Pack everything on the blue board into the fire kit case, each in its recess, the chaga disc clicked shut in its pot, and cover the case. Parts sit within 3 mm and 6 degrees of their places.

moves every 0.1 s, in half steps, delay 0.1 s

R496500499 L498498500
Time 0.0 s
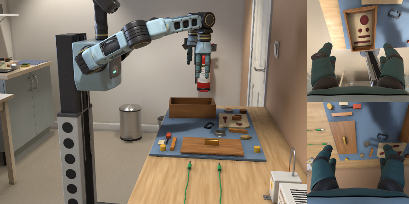C515 R553568619500600500520500598112t519434631i519566631m481566631r481434631e483525588 L554569725500600500481500402111t519566631i519434631m481434631r481566631e499526778

B500500497
B501500488
B503500476
B505500464
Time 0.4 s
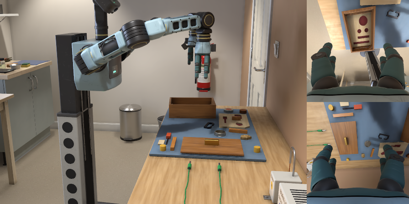C515 R551567615500600500523500597112t519434631i519566631m481566631r481434631e480525586 L556569721500600500477500403111t519566631i519434631m481434631r481566631e503526775

R499500496 B506500454
B506500445
B507500437
B508500431
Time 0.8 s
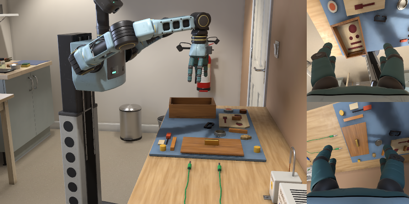C515 R541568594500600500539500592112t519434631i519566631m481566631r481434631e467525577 L563569698500600500461500408111t519566631i519434631m481434631r481566631e520526760

L494498499 B509500426
B509500424
B509500423
B509500425
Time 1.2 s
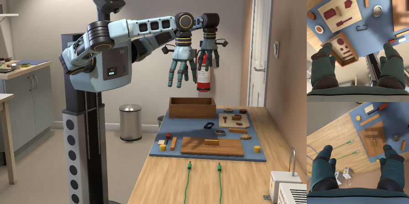C515 R522568569500600500559500581112t519434631i519566631m481566631r481434631e446525569 L567569664500600500441500419111t519566631i519434631m481434631r481566631e540526735

B509500428
B508500433
B507500440
B506500449
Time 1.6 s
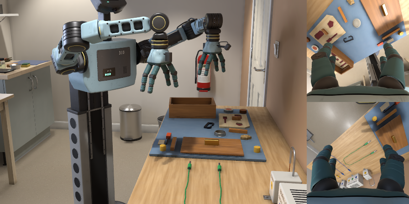C515 R500568550500600500574500567112t519434631i519566631m481566631r481434631e426525566 L564569634500600500426500433111t519566631i519434631m481434631r481566631e552526709

B505500458
B504500469
B502500481
B501500492
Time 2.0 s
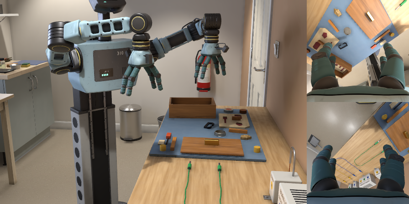C515 R488568543500600500581500559112t519434631i519566631m481566631r481434631e416525566 L560569620500600500420500441111t519566631i519434631m481434631r481566631e556526696

hold
hold
hold
hold
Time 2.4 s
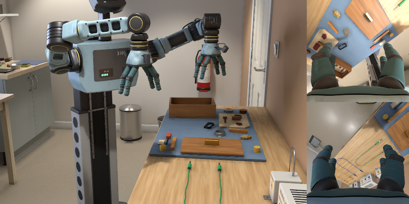C515 R488567543500600500581500559112t519434631i519566631m481566631r481434631e416525566 L560569620500600500419500441111t519566631i519434631m481434631r481566631e556526696

hold
hold
hold
L495498503500496500500t500494500i500506500m500506500r500494500
L491500502500490500500t500488500i500512500m500512500r500488500
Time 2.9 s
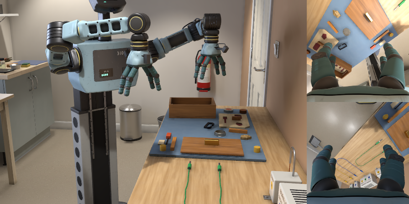C515 R488568543500600500581500559112t519434631i519566631m481566631r481434631e416525566 L560569620500600500420500440111t519565631i519435631m481435631r481565631e556526696

L485502502500482500500t500488500i500512500m500512500r500488500
L479506503500472500500t500489500i500511500m500511500r500489500
L472512505500460500500t500489500i500511500m500511500r500489500
L466518506500450500500t500489500i500511500m500511500r500489500
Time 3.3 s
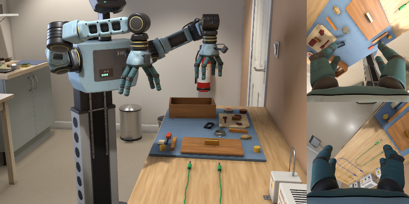C515 R488568543500600500581500559112t519434631i519566631m481566631r481434631e416525566 L557570620500600500429500429084t519550631i519449631m481449631r481551631e556526696

L457526508500440500500t500489500i500511500m500511500r500489500
L453534507500432500500t500489500i500511500m500511500r500489500
L451544508500428500500t500489500i500511500m500511500r500489500e499498504
L449554508500426500500t500488500i500511500m500511500r500489500
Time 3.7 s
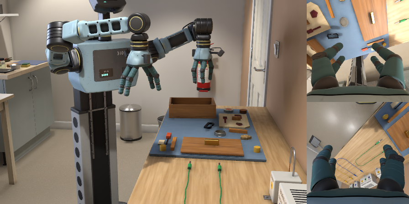C515 R488568543500600500581500559112t519434631i519566631m481566631r481434631e416525566 L550576621500600500460500408058t519536631i519462631m481462631r481539631e556527697

L449562508500426500500t500488500i500512500m500512500r500488500
L449568508500426500500t500495500i500512500m500512500r500488500
L449574508500426500500t500495500i500506500m500506500r500494500
L449576508500426500500t500499499
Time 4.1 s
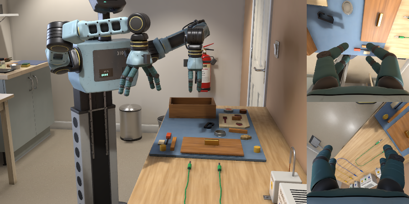C515 R488568543500600500581500559112t519434631i519566631m481566631r481434631e416525566 L542587622501600500502500400036t519526631i519474632m481474632r481526632e556528697

L449578508500426502500t500493498i500507498m500507498r500493498e502504484
L451578508498426501500t500499499i500502499m500502499r500498499e502506482
L450578510498426500500t500496499i500508498m500508498r500493498e508522477
L450578510500426500500t500502501i500499500m500499500r500501500e509524473
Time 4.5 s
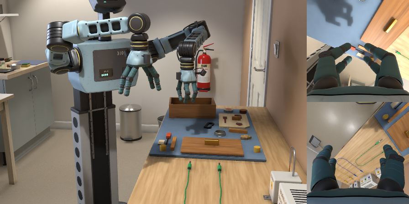C515 R488568543500600500581500559112t519434631i519566631m481566631r481434631e416525566 L534601623501600500544500410028t519522630i519478630m481478630r481523630e557529694

L449578508500426500500t500501501r500501501
L449578508500426502500i500497501m500497501e505526462
L449578508498426501500e507536463
L451574508498426500500
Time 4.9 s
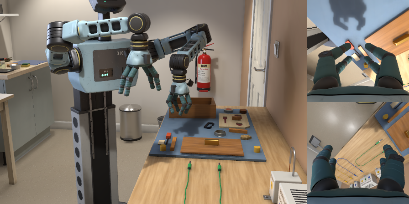C515 R488568543500600500581500559112t519434631i519566631m481566631r481434631e416525566 L526614624500600500578500437031t519523631i519477631m481477631r481524631e558533688

L454570509500430500500
L457562508500436500500
L463554507500448502500
L470546505498458501500
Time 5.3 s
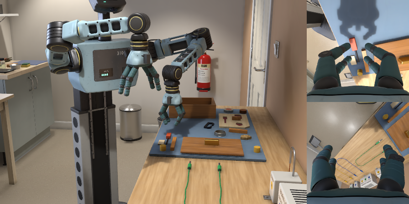C515 R488568543500600500581500559112t519434631i519566631m481566631r481434631e416524566 L519626625500600501595500470031t519523631i519476631m481476631r481524631e558538681

L480538505498470500500
L487530503500480500500
L493520502500490500500e502524492
L495514503e506526501
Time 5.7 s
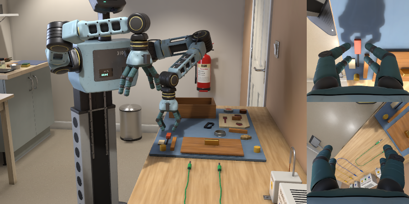C515 R488568543500600500581500559112t519434631i519566631m481566631r481434631e416525566 L516631626500600500599500484031t519523631i519476631m481476631r481524631e558541678

hold
hold
hold
hold
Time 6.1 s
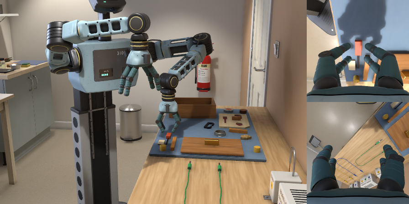C515 R488568543500600500581500559112t519434631i519566631m481566631r481434631e416524566 L516632626500600500599500484031t519523631i519476631m481476631r481524631e559543679

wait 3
L498498501
hold
hold
L500510500
L500522500
L502528500
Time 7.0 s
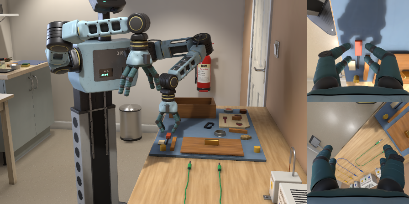C515 R488568543500600500581500559112t519434631i519566631m481566631r481434631e416524566 L516634626500600500599500484031t519523631i519476631m481476631r481524631e559544678

L500528500
L500524502
L498516501
L498508501
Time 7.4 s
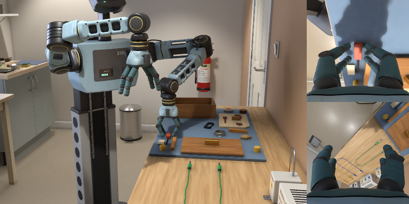C515 R488568543500600500581500559112t519434631i519566631m481566631r481434631e416524566 L516638626500600500599500484031t519523631i519476631m481476631r481524631e559546677

hold
hold
L500500502t500495500i500505500m500505500r500494500
hold
Lt500495500i500505500m500505500r500494500
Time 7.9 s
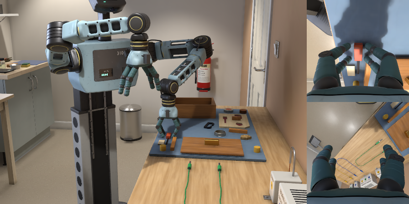C515 R488568543500600500581500559112t519434631i519566631m481566631r481434631e416524566 L516639626500600500599500484027t519521631i519478631m481478631r481521631e559546677

Lt500495500i500505500m500505500r500494500
Lt500495500i500505500m500505500r500494500
Lt500495500i500505500m500505500r500494500
Lt500499499i500503499m500503499r500497499
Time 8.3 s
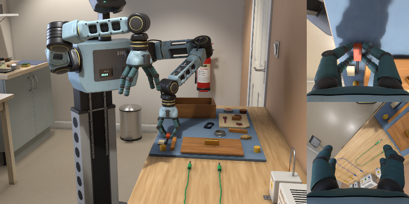C515 R488568543500600500581500559112t519434631i519566631m481566631r481434631e416524566 L516639626500600500599500484017t519516631i519482631m481482631r481516632e559546677

Lt500496498i500508497m500508497r500492497
Lt500493497i500513495m500513495r500487494
Lt500491497i500513495m500513495r500486494
Lt500492497
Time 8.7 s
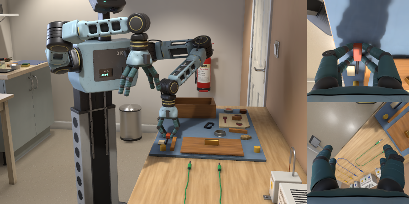C515 R488568543500600500581500559112t519434631i519566631m481566631r481434631e416524566 L516639626500600500599500484015t519515631i519484631m481483631r481515631e559546677

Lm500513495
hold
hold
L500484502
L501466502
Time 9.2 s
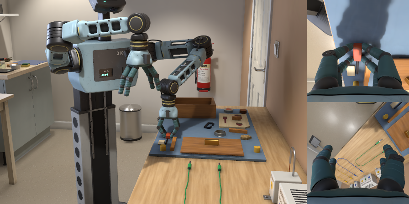C515 R488568543500600500581500559112t519434631i519566631m481566631r481434631e416524566 L516638626500600500599500484015t519515631i519484631m481483631r481515631e559546677

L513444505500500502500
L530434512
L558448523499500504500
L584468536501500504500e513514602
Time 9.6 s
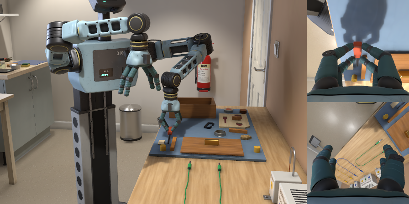C515 R488568542500600500581500559112t519434631i519566631m481566631r481434631e416524566 L521629627499600500599501484015t519515631i519484631m481489629r481509629e560543686

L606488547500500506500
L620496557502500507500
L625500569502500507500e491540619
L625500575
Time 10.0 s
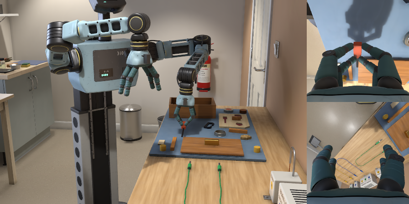C515 R488568543500600500581500559112t519434631i519566631m481566631r481434631e416525566 L540627636494600500599506484015t519515631i519484631m481489629r481509629e561548706

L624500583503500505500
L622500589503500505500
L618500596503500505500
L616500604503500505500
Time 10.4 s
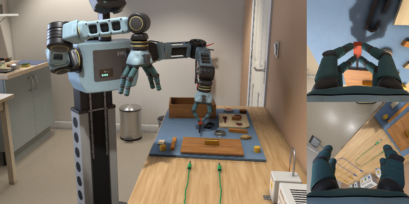C515 R488568543500600500581500559112t519434631i519566631m481566631r481434631e416525567 L560627650490600501598510484015t519515631i519484631m481489629r481509629e556554723

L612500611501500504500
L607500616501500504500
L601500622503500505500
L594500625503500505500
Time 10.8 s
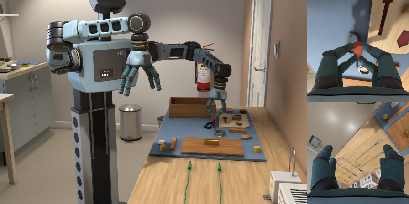C515 R488567543500600500581500559112t519434631i519566631m481566631r481434631e416525567 L579627669486599500598514484015t519515631i519484631m481489629r481509629e550557734

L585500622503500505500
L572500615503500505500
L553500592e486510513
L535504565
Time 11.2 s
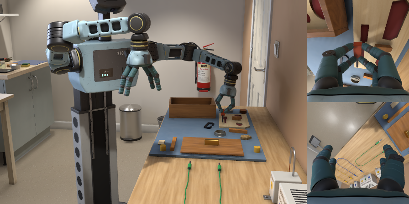C515 R488567543500600500581500559112t519434631i519566631m481566631r481434631e416525566 L592628688483598501597517484015t519515631i519484631m481489629r481509629e546559739

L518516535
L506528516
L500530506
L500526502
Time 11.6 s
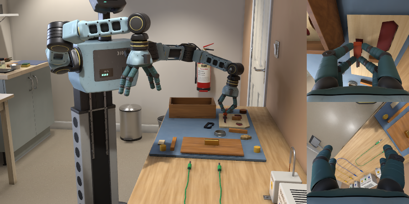C515 R488568543500600500581500559112t519434631i519566631m481566631r481434631e416525566 L595631692483598502597517485015t519515631i519484631m481489629r481509629e546559739

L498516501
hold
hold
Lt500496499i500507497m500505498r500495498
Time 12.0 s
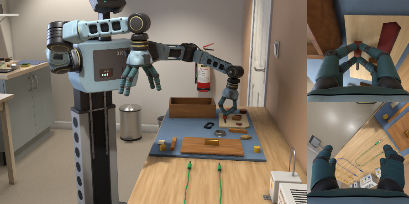C515 R488568543500600500581500559112t519434631i519566631m481566631r481434631e416525566 L595634692483599502597517485000t519508628i519494627m481492628r481506628e546559738

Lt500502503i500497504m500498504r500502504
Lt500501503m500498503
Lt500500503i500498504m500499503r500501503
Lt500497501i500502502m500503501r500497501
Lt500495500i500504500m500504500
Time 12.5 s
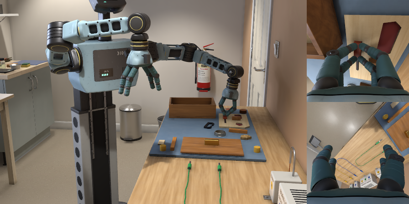C515 R488568543500600500581500559112t519434631i519566631m481566631r481434631e416525566 L595634692483599502597517485001t519509631i519491631m481491631r481507631e546559738

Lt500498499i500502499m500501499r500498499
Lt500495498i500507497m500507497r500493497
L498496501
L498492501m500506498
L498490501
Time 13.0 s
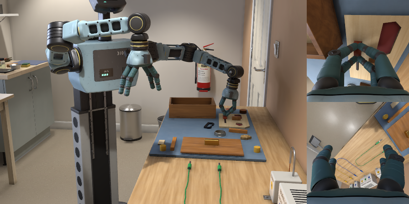C515 R488568543500600500581500559112t519434631i519566631m481566631r481434631e416525566 L595633693483599502597517485000t519506631i519494631m481493631r481505631e546559739

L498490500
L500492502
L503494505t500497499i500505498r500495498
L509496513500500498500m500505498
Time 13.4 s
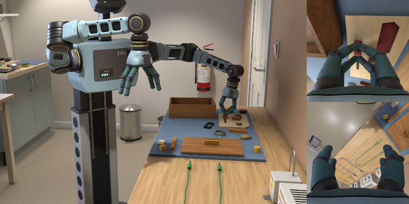C515 R488568543500600500581500559112t519434631i519566631m481566631r481434631e416525566 L595632693483599502597517485000t519506631i519494631m481493631r481505631e546559739

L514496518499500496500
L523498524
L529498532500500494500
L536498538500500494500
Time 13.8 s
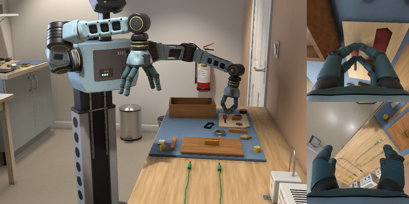C515 R488568543500600500581500559112t519434631i519566631m481566631r481434631e416525566 L599632696485599501598515484000t519506631i519494631m481493631r481505631e546559739

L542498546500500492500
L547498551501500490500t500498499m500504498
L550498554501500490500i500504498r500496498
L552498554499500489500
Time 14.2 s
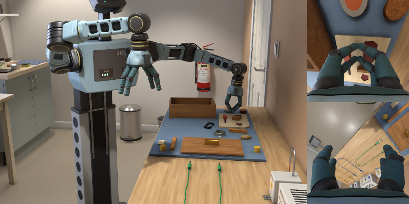C515 R488568543500600500581500559112t519434631i519566631m481566631r481434631e416525566 L607632705490599501598510485000t519506631i519494631m481492631r481505631e546559739

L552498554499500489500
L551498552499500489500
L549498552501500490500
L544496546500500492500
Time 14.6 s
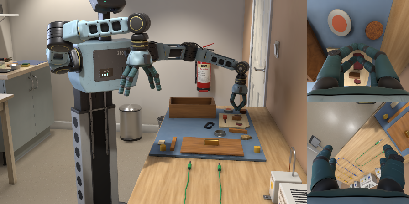C515 R488568543500600500581500559112t519434631i519566631m481566631r481434631e416525566 L616632713495600500599505484000t519506631i519494631m481493631r481505631e548558736

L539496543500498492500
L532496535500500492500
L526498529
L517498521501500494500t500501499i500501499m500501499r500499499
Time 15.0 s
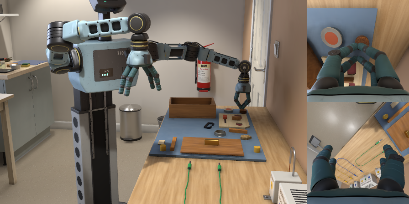C515 R488568543500600500581500559112t519434631i519566631m481566631r481434631e416525566 L623632720498600500599502484000t519506631i519494631m481493631r481505631e550557733

L513498516t500510500i500491500m500491500r500510500
Lt500519500i500480500m500481500r500521500
Lt500520500i500479500m500480500r500522500
hold
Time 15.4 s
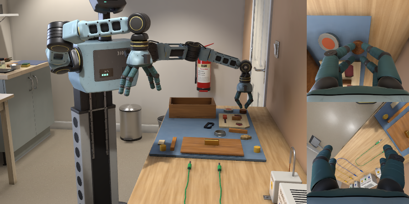C515 R488568543500600500581500559112t519434631i519566631m481566631r481434631e416525566 L625632722500600500599500485027t519523631i519479631m481479631r481521631e551557732

Lt500506500i500493500m500493500r500508500
Lt500501500m500498500r500502500
hold
hold
Lt500499500i500501500m500501500r500499500
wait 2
L494496499
hold
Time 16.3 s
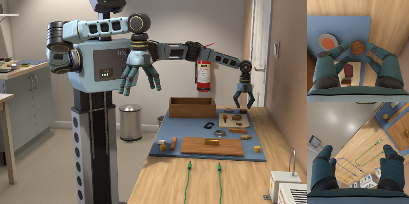C515 R488568543500600500581500559112t519434631i519566631m481566631r481434631e416525566 L625632722500600500599500485038t519527631i519473631m481473631r481527631e551557732

hold
hold
L498508501
L498518501
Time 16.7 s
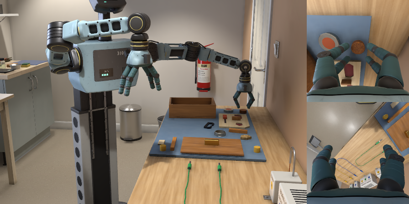C515 R488568543500600500581500559112t519434631i519566631m481566631r481434631e416525566 L624632721500600500599500485038t519527631i519473631m481473631r481527631e551557733

L498526501
L498526501498500500500
L496520501
L498514501
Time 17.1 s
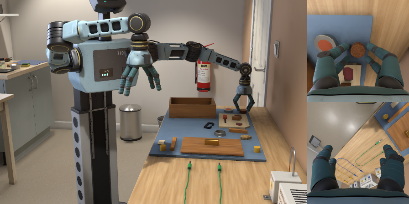C515 R488568543500600500581500559112t519434631i519566631m481566631r481434631e416525566 L625637722500600500599500485038t519527631i519473631m481473631r481527631e552557731

L496506499500500500500
hold
hold
Lt500495500i500505500m500505500r500495500
